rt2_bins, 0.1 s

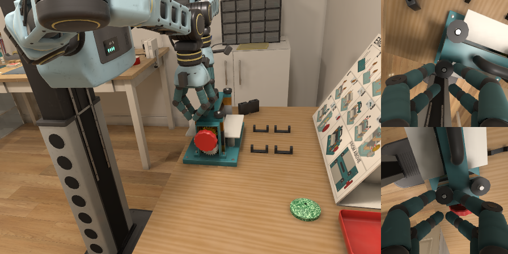R 362 -106 944, 0 1 -100, 97 -23 -1, 22, tips 19 -19 131, 19 19 131, -19 9 128, -19 -9 128. L 349 75 944, 0 0 -100, 31 -95 0, 24, tips 19 20 131, 19 -21 131, -19 -14 130, -19 14 130. Base. Camera 546 -757 1257, -26 85 -46, 96 24 -10

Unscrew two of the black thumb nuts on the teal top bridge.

0 130 129 128 128 128 158 238 128 126 128 128 129 128 128 128 128 128 128 128 129 126 128 127 127 158 209 128 128 128 128 127 128 128 129 128 128 127 128 128 128 128
